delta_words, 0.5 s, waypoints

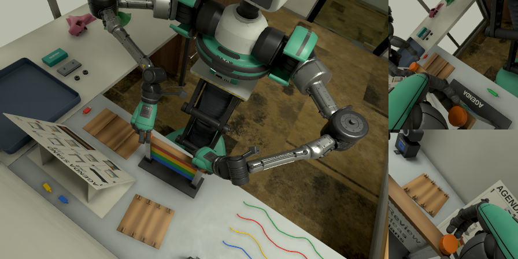R -48 762 438, -1 100 1, -23 1 -97, 36, tips 14 21 124, 24 72 125, 6 72 125, -10 41 61, -21 39 56. L 157 763 326, 1 100 0, 63 -1 -78, 36, tips 15 -21 124, 24 -72 125, 6 -72 125, -10 -39 62, -22 -39 55. Base. Camera 990, 13 84 52, 99 -16 0

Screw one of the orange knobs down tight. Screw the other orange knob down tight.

R near 1 tipnear 1 ccw 6 open 1t500499500i500499500m500500500r500500504l500500503 L right 0 ccw 6 tipleft 1t500500500i500501499m500500500r500500504l501500504 B500500500
